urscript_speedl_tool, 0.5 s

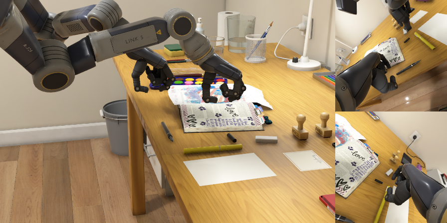R 131 431 1242, 0 100 0, 98 0 20, 14, tips 17 26 106, 17 68 108, 6 43 74, -10 40 66, -21 39 60. L -42 432 1340, 1 100 0, -98 1 -20, 14, tips 18 -26 107, 17 -68 108, 7 -43 74, -10 -40 66, -22 -39 59. Camera 535, 0 34 94, 100 1 0

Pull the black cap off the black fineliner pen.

speedl(in_tool([-0.006, -0.021, -0.030, 0.00, 0.00, 0.00]), a=5) # right
rq_move(216) # right
set_thumb([0.000, 0.000, 0.000]) # right
set_index([0.000, 0.000, 0.000]) # right
set_middle([0.000, 0.000, 0.000]) # right
set_ring([0.000, 0.000, 0.000]) # right
set_little([0.000, 0.000, 0.000]) # right
speedl(in_tool([-0.007, 0.023, -0.029, 0.00, 0.00, 0.00]), a=5) # left
rq_move(218) # left
set_thumb([0.000, 0.000, 0.000]) # left
set_index([0.000, 0.000, 0.000]) # left
set_middle([0.000, 0.000, 0.000]) # left
set_ring([0.000, 0.000, 0.000]) # left
set_little([0.000, 0.000, 0.000]) # left
